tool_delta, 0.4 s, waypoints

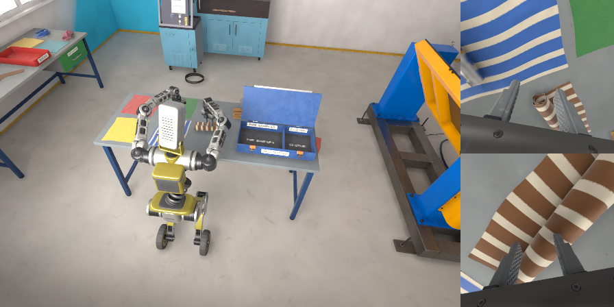R -136 1338 1573, 1 100 0, 79 -1 -61, 46. L -351 1263 1595, 17 99 -3, 68 -10 73, 50. Base. Camera 1386, 2 73 68, 100 -2 0

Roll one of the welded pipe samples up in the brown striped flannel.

R501500501501500500499 L500500500 B500500500
